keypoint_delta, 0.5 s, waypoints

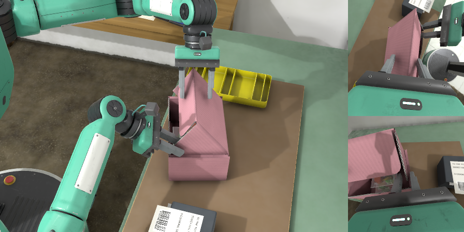R 16 876 702, 80 60 1, 0 1 -100, 22. L 62 808 825, -1 87 -50, -100 1 3, 60. Base. Camera 1022, 0 74 68, 100 -1 0

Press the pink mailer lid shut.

R448468475500492516498505517 L471519501531507498521491502 B500500500
